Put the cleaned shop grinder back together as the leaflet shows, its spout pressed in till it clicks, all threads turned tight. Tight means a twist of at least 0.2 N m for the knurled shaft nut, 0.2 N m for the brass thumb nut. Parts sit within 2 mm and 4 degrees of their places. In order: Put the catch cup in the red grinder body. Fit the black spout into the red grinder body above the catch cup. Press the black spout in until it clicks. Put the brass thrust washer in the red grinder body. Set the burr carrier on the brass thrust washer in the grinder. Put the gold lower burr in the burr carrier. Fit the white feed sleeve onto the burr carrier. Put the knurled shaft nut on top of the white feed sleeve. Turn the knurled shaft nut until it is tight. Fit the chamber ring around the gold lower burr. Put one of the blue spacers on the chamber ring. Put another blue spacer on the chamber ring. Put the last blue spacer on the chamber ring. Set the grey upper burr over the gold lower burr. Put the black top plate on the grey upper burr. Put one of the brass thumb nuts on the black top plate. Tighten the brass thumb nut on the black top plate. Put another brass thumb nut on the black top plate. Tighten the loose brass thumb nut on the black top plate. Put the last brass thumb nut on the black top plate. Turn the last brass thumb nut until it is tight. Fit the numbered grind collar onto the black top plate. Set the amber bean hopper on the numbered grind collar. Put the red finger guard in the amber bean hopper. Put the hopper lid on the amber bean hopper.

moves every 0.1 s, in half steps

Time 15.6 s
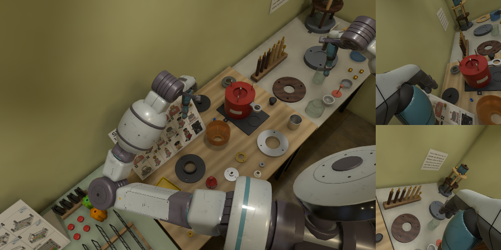C557 R621703454500600500526500597119t521486652i530630654m506630655e699692362 L479719422499600500474500404119t521514652i530370654m506370654e404732333

hold
R500494500e496512505 L500494500
R499480498e486524512 L500482500e502490504
R499464498e477522517 L500466500e503478505
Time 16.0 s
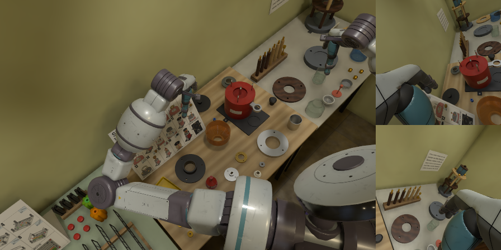C557 R621701454499600500526500597119t521486652i530630654m506630655e697695363 L479717422499600500474500404119t521514652i530370654m506370654e405730333

R500450500502500499500e473512517 L500452500502500499500e503464505
R500442500e470502516 L499444498e500452504
R499450498e474492512 L499450498e500454504
R499460498e480488506 L500458500e501460502
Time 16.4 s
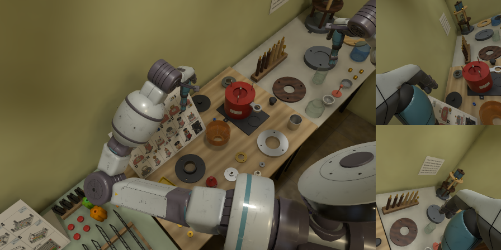C557 R621689453500600501526499597119t521486652i530630654m506630655e692695366 L479705421500600501474501404119t521514652i530370654m506370654e405721334

R500460500e479486507 L500458500e501460502
R499460503e480484504 L500460500e500462500
R500466500e480488504 L500464500e502464499
R500468500e475494504 L501468502e502464499
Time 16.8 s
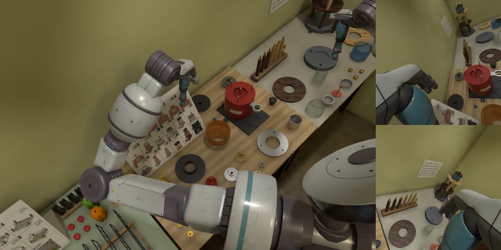C557 R621681454500600501526499597119t521486652i530630654m506630655e687692368 L479697421500600501474501403119t521514652i530370654m506370654e405713334

R501478502e474502503 L501476502e503470496
R499496503497500499500e474516503 L501492502498500501500e504488498
R499506503e482518505 L500502500e504500500
hold
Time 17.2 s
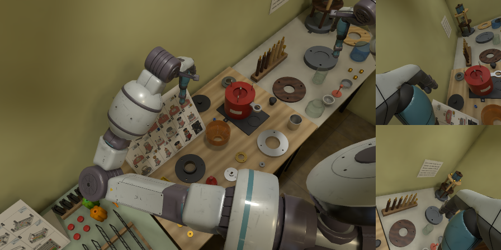C557 R621679454500600500526501597119t521486652i530630654m506630655e682695368 L479694422499600500474500403119t521514652i530370654m506370654e405709334

hold
hold
R495496478e516488491 L502478499
R487498459e532476483 L500456500
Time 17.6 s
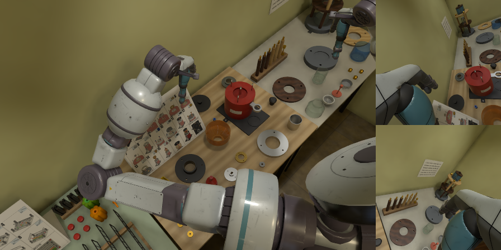C557 R620679452500600499526501597119t521486652i530630654m506630655e684694368 L479693422499600500474500403119t521514652i530370654m506370654e405707334

R482496437e548458472 L500430500
R479498423e556446465 L500418500
R483496430e547446470 L501426497
R486500449e533460478 L501450497
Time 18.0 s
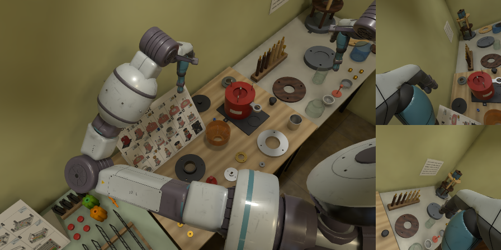C557 R616679437501600500526499597119t521486652i530630654m506630655e694684361 L479676421499600500474500403119t521514652i530370654m506370654e402691336

R491500475e515478490 L499474503
Re504492498
hold
hold
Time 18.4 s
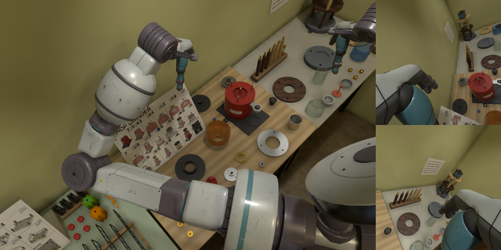C557 R615679435500600500526500597119t521486652i530630654m506630655e696681360 L479675422499600500474500403119t521514652i530370654m506370654e402687336

hold
hold
hold
R500500500 L500500500
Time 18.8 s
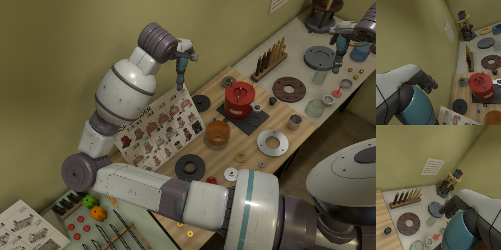C557 R615679435500600500526500597119t521486652i530630654m506630655e696681360 L479674421499600500474500403119t521514652i530370654m506370654e402687336

hold
hold
R499498498 B501500503
B503498511
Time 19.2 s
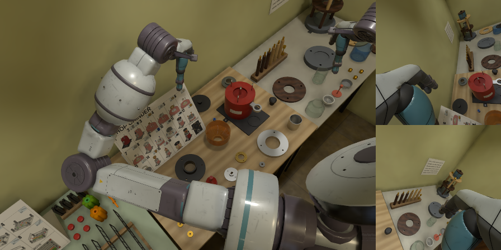C557 R614678435500600500525500597119t521486652i530630654m506630655e695681361 L478674421499600500475500403119t521514652i530370654m506370654e402687335

B506496523
B510494535
B514492546
B516491555
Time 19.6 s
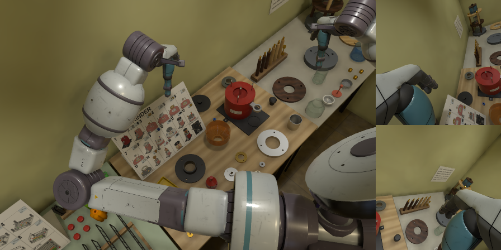C557 R601678442500600500516500599119t521486652i530630654m506630655e689681377 L467674415499600500484500401119t521514652i530370654m506370654e399687323

B518490563
B521489570
L499500498 B522488574
B522488576
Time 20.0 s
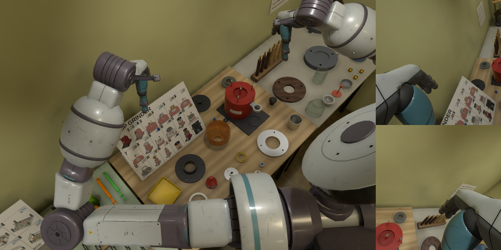C557 R566678455500600500493500600119t521486652i530630654m506630655e670681408 L442674398500600500507500400119t521514652i530370654m506370654e397687295

B522488577
R500500500 B522489576
B521489572
B520490566
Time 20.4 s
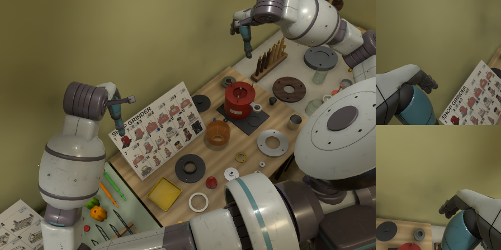C557 R530679460500600500470501595119t521486652i530630654m506630655e641681437 L422674376500600500530500404119t521514652i530370654m506370654e402687265

B518491559
B515492550
B511493540
B508495529
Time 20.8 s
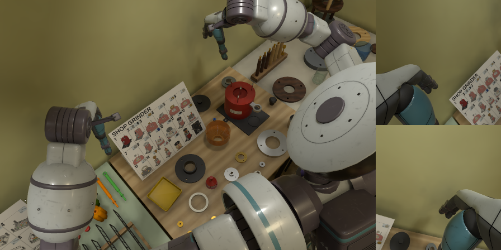C557 R507679459501600500457501590119t521486652i530630654m506630655e618681453 L412674360500600500543500410119t521514652i530370654m506370654e409687246

B505497518
hold
hold
hold
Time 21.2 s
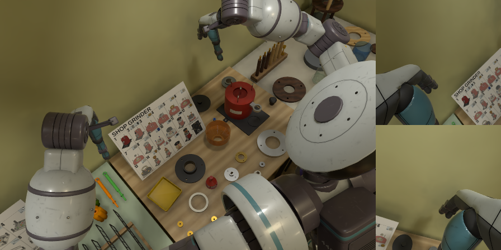C557 R504679458500600500455500589119t521486652i530630654m506630655e614681456 L411674357500600500545500411119t521514652i530370654m506370654e411687242

hold
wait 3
Ri501500500
Ri502500500m501500500
Ri503500500m502500500
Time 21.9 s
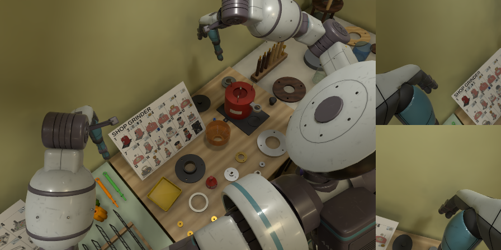C557 R504679458500600500455500589119t521486652i531629654m506630655e614681456 L411674357500600499545500411119t521514652i530370654m506370654e411687242

Rm503500500
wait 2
Ri501500500
hold
R504502498500498500500t500502501i500495501m500498500
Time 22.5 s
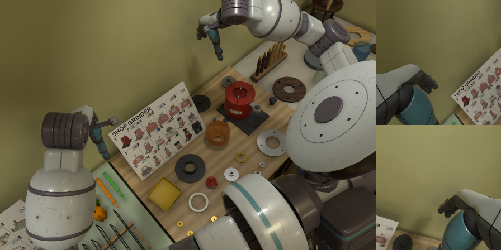C557 R504679458500600500455500589119t521486652i534629654m509630655e614681456 L411674357500600499545500411119t521514652i530370654m506370654e411687242

R512512498500492500500t500505501i500491501m500494500e525494500
R525524496502484499500t500509501i500489500m500491500e547502499
R539534493501474497500t500511501i500490500m500489500
R551544489501468497500t500511501i500490500m500489500
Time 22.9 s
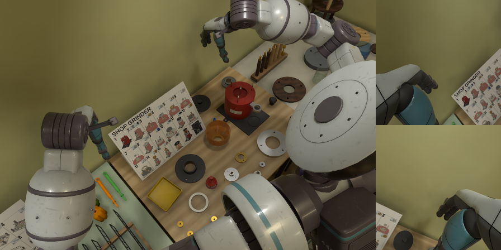C557 R510684456502600501442500582101t521496653i533615655m509619654e623683456 L411674357500600500545500411119t521514652i530370654m506370654e411687242

R555552489501464497500i500490500m500489500
R557552488501464497500i500495500m500489500
R556552486501464497500t500502498i500495500m500495500
R556552486504462498500t500505499m500495500
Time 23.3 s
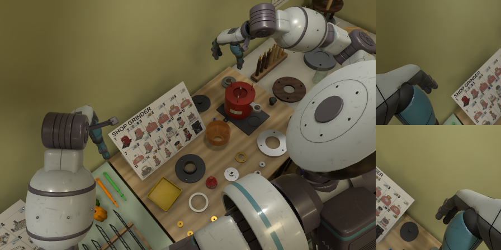C557 R523696454503600504422500563084t522503654i533607655m509608654e641692453 L411674357500600500545500411119t521514652i530370654m506370654e411687242

R557554488504462498500t500508499i500498500
R558554489501464497500t500505500i500496500m500495500
R557552488501464497500t499500500i501500500m500499500e587520467
R557552488502462499500t500501500i500501500
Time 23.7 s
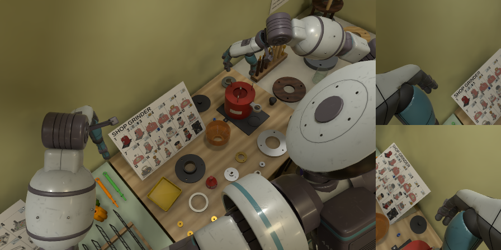C557 R535708451503600508408500538076t521508653i534604655m509605654e660698446 L411674358500600500545500411119t521514652i530370654m506370654e411687242

R557554488502462499500
R557554488502464499500t500502500
R557552488502464499500
R557552488504464498500
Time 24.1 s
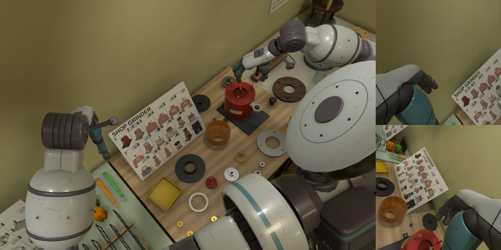C557 R546718448501599511401500514075t521510653i533606655m509605654e678701436 L411674357500600500545500411119t521514652i530370654m506370654e411687242

R559554487504464498500
R559554487503464501500
R557552488503462501500
R558552489502462499500
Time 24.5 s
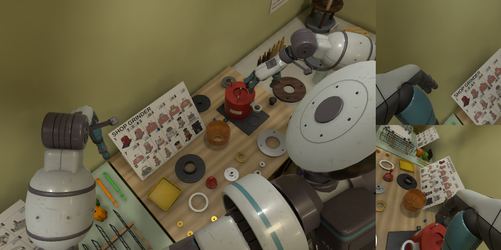C557 R560731445497599515402500482075t521510653i533606655m509605654e693701425 L411674357500600500545500411119t521514652i530370654m506370654e411687242

R558554489502464499500
R557554488503464501500
R559552487503462501500
R560552488503462501500
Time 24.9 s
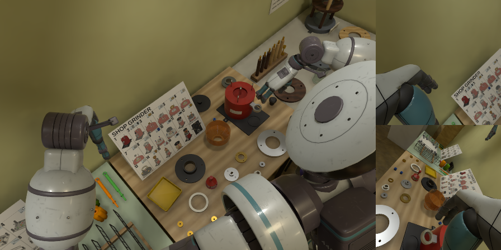C557 R572742442492598516410500455075t521510653i533606655m509605654e703697416 L411674357500600500545500411119t521514652i530370654m506370654e411687242

R558554489503464501500
R557554488503464501500
R557552488503462501500
R558552489503462501500
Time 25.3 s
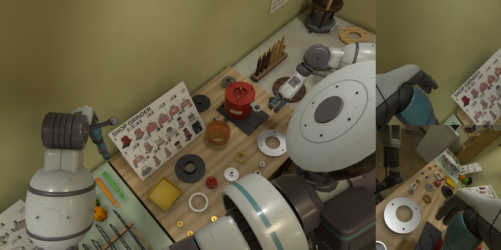C557 R583753440486598516424500435075t521510653i533606655m509605654e710693408 L411674357500600500545500411119t521514652i530370654m506370654e411687242

R558552489501464502500
R558552489501464502500
R558554489503462501500
R558554489502462504500
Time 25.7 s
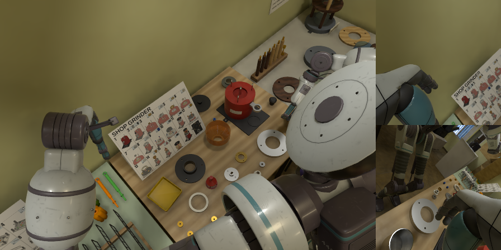C557 R597766436479597512448500414075t521510653i533606655m509605654e714691404 L411674357500600500545500411119t521514652i530370654m506370654e411687242

R556550490501464502500
R550544491501468502500
R535534493501476502500
R522522495502486499500
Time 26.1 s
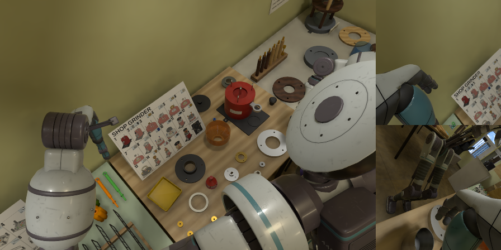C557 R606774435475596508467499405075t521510653i533606655m509605654e715690402 L411674357500600500545500411119t521514652i530370654m506370654e411687242

R510510497501494497500
hold
R500500500500500500500
hold
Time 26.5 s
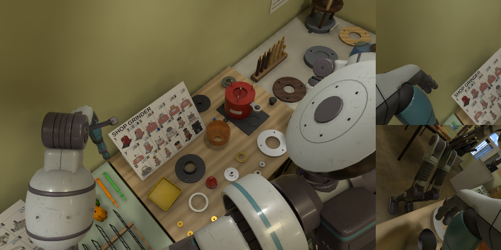C557 R607775434475597508469500405075t521510653i533606655m509605654e715690402 L411674357500600499545500411119t521514652i530370654m506370654e411687242

hold
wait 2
R498500501
hold
hold
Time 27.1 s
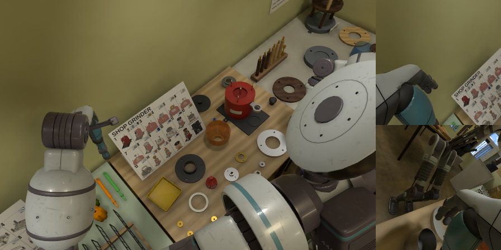C557 R607775434475597508469500405075t521510653i533606655m509605654e715690402 L411674357500600499545500411119t521514652i530370654m506370654e411687242

R499516507
R502532512
R503544510
R501546506e491514509
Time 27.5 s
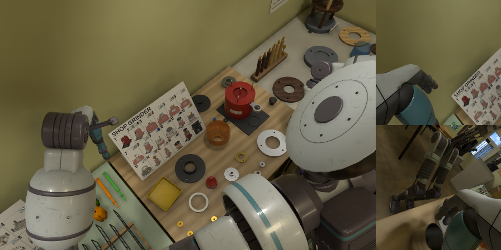C557 R607782436475597508469500405075t521510653i533606655m509605654e714693403 L411674357500600499545500411119t521514652i530370654m506370654e411687242

R501538502
R500524500
R501514497
R500504500
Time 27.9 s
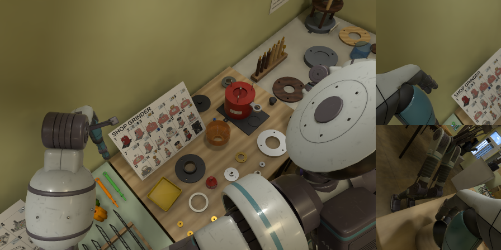C557 R607787436475597508469500405075t521510653i533606655m509605654e713695405 L411674357499600500545500411119t521514652i530370654m506370654e411687242

hold
Rt500502500i500498500m500498500
Rt500505500i500495500m500495500
hold
Rt500505500i500495500m500495500
Rt500504500i500495500m500495500
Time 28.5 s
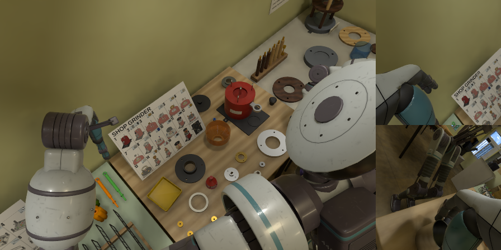C557 R607787436475597508469500405065t522515653i533601655m509600655e713695405 L411674357500600499545500411119t521514652i530370654m506370654e411687242

Rt500504500i500495500m500495500
Rt500504500i500495500m500495500
Rt500504500i500495500m500495500
Rt500504500i500495500m500495500
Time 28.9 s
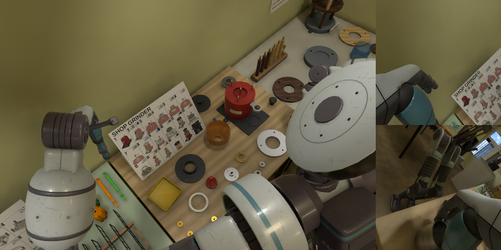C557 R607787436475597508469500405055t522519653i533594655m509594655e713695405 L411674357500600499545500411119t521514652i530370654m506370654e411687242

Rt500501500i500499500m500499500
Rt500505499i500499499m500499499
Rt500510499i500497500m500497499
R500498500t501512498i500495499m500495498
R500484500
R496470500t501512499i499493499m500493499
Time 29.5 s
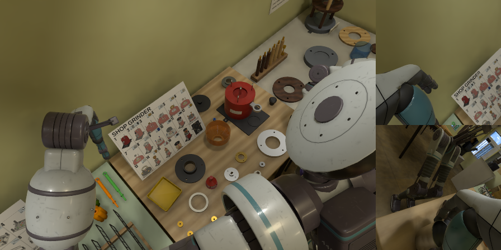C557 R607786436475597508469500405053t522521653i534594654m509594654e713695404 L411674358500600499545500411119t521514652i530370654m506370654e411687242

R481460499500504500500
R462458498500508500500
R437466497500514500500
R417482497500518500500
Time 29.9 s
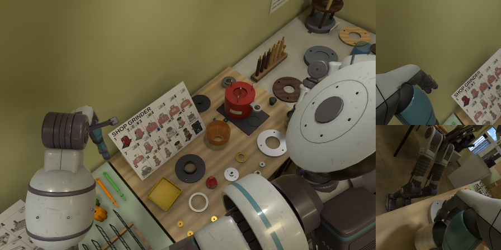C557 R602778436476597509465500407053t522520653i534594654m509593655e711696406 L411674357499600499545500411119t521514652i530370654m506370654e411687242

R407498496500518500500
R409506492500516500500
R415512482500516500500
R427512474501516502500e468534522
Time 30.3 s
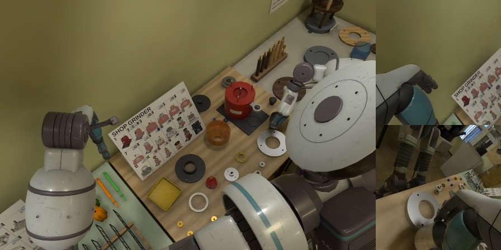C557 R580779435479597512451500413053t522520653i533594654m509593655e702708413 L411674358499600499545500411119t521514652i530370654m506370654e411687242

R447510474501512502500
R468506479501508502500
R485504485
hold
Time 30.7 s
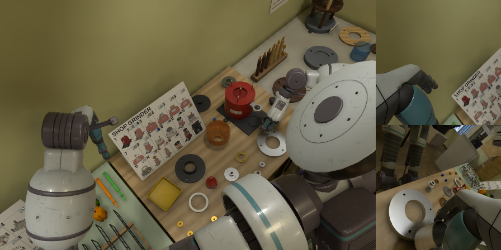C557 R571780430479597514445501416052t522520653i533594654m509593655e699712415 L411674357499600499545500411119t521514652i530370654m506370654e411687242

hold
hold
R492502511
R482504521
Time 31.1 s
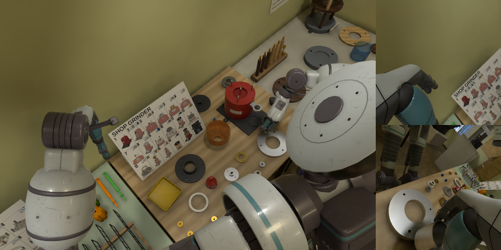C557 R571781431479597514445500416052t522520653i533594654m509593655e698712416 L411674357499600500545500411119t521514652i530370654m506370654e411687242

R476504527
R477502528
R475502529501500502500
R474504528
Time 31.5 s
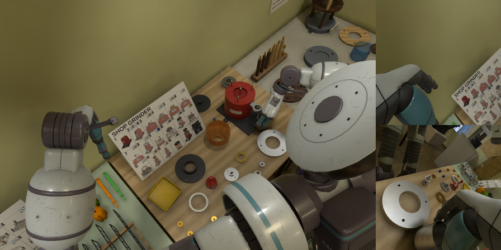C557 R566781436479597514446500416052t522520653i533594654m509593655e693717419 L411674358499600499545500411119t521514652i530370654m506370654e411687242

R474504528
R477504528
R478504523
R481506519
